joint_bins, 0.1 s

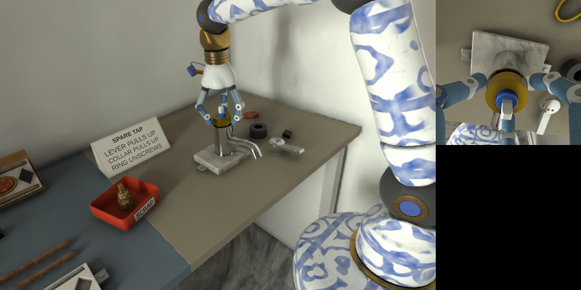R joints -6 18 -5 89 1 73 110, 520 20 130, 0 -1 -100, -32 -95 0, 59, tips 0 -37 147, 32 18 146, -33 19 147. Torso joints 394. Base. Camera -7 458 473, 67 -52 -53, -66 -75 -9

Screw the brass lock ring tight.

132 128 133 128 127 128 93 106 128 128 128 128 128 128 128 128 128 128 128 128 128
